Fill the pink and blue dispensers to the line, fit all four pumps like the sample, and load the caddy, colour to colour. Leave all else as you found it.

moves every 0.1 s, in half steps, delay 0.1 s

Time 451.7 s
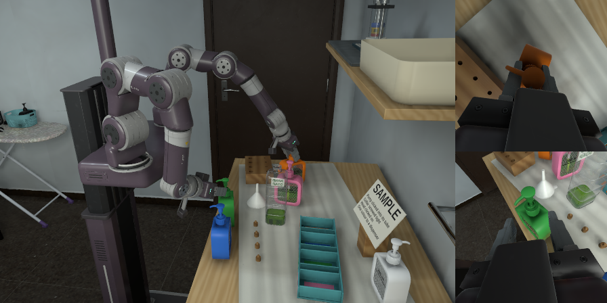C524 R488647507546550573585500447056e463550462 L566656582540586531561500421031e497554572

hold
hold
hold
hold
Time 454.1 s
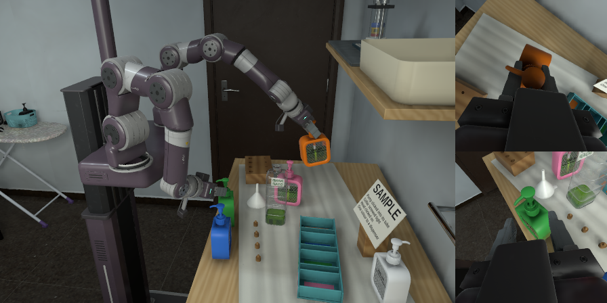C524 R488647507546550573585500447056e463550462 L579617550563575521528503404031e487537561

L454500403508530496500
L458522405506524500500
L470538403502518506500
L486548404498512512500
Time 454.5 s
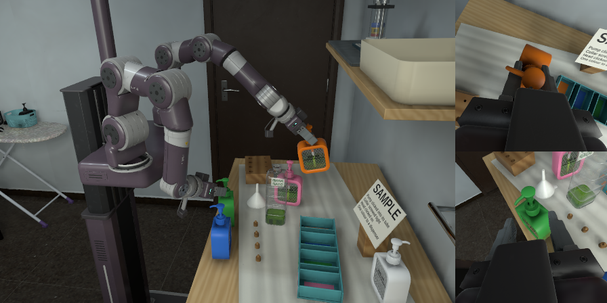C524 R487647506546550573585500447056e463550462 L571617529569572511507509401031e481537554

L496552404496508516500
L504552408494504518500
L506552412492500518500
L510548420490498518500
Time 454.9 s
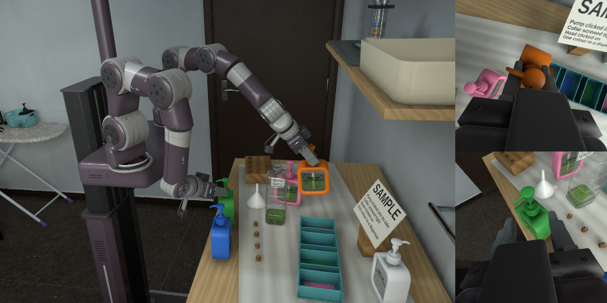C524 R488647506546550573585500447056e463550462 L569628509561579506500508400031e487545543

L509546436490498516500
L507546456490498512500
L505544474
L502526490496500502500
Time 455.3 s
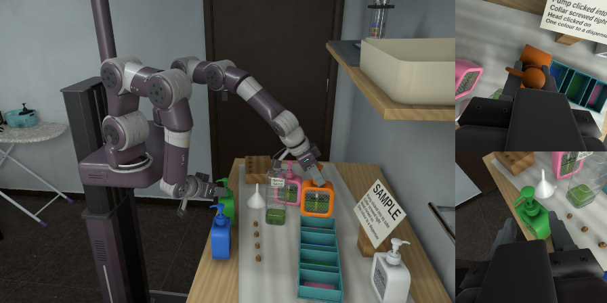C524 R488647506546550573585500447056e463550462 L571639495551586502502502400031e494557535

hold
hold
hold
hold
